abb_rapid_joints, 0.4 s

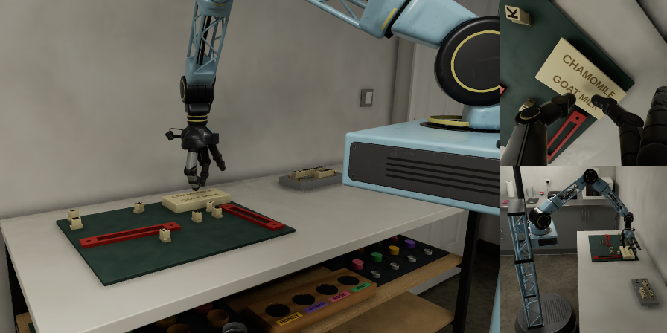R joints -18 56 -30 91 35 40 39, 797 -38 86, 3 -5 -100, 41 -91 5, 27, tips 0 -26 175, 30 123 159, 0 24 178, -30 125 157. Torso joints 666. Base. Camera -106 765 395, 64 -74 -21, -75 -66 2
MoveAbsJ [-18.2,55.7,-29.9,91.5,34.6,40.4,38.7], vmax, fine, tool0;
g_MoveTo 26.8;
Set_thumb [0.0,-26.1,175.5];
Set_index [30.3,123.1,158.5];
Set_middle [0.0,24.0,178.1];
Set_ring [-30.3,124.5,157.2];
Set_torso [665.9];
Set_base [0.0,0.0,0.0];

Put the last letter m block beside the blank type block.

MoveAbsJ [-28.5,60.4,-33.5,84.2,36.7,46.1,61.7], vmax, fine, tool0;
g_MoveTo 27.4;
Set_thumb [0.0,-26.0,175.5];
Set_index [30.3,125.4,156.2];
Set_middle [0.0,24.0,177.5];
Set_ring [-30.3,124.5,157.3];
